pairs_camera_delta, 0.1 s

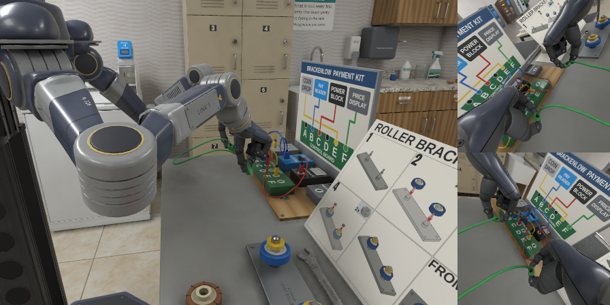R 47 30 766, -6 91 42, 76 -23 61, 5, tips 7 32 124, 16 59 125, 6 45 63, -10 43 56, -22 42 51. L 9 -24 920, -3 97 24, -95 -11 30, 6, tips 13 -32 125, 16 -60 126, 7 -45 63, -10 -43 56, -22 -42 51. Base. Camera 426, 0 -94 -35

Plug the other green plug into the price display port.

R: position x=-2 y=-10 z=-4 rotation rx=+7.0 ry=+3.7 rz=+7.3 grip=-5 thumb thumb_x=+4 thumb_y=+12 thumb_z=-3 index index_x=+1 index_y=-11 index_z=-3 middle middle_x=+0 middle_y=+0 middle_z=+0 ring ring_x=+0 ring_y=+0 ring_z=+0 little little_x=+0 little_y=+0 little_z=+0 | L: position x=-3 y=-11 z=-4 rotation rx=-8.0 ry=-10.1 rz=-1.6 grip=-6 thumb thumb_x=+2 thumb_y=-12 thumb_z=-4 index index_x=+2 index_y=+12 index_z=-4 middle middle_x=+0 middle_y=+0 middle_z=+0 ring ring_x=+0 ring_y=+0 ring_z=+0 little little_x=+1 little_y=+1 little_z=+1 | base forward=+0 left=+0 turn_left=+0.0
